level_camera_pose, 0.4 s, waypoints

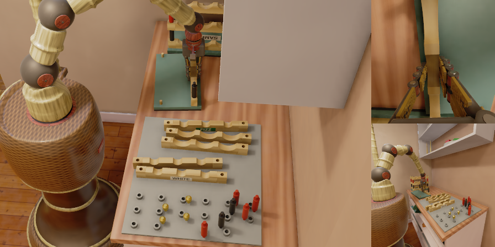R 26 1433 1523, 0 100 0, -100 0 -1, 25. Base. Camera 1484, 0 76 65, 100 1 0
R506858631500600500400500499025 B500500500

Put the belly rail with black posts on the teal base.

R506861630500600500400500499000
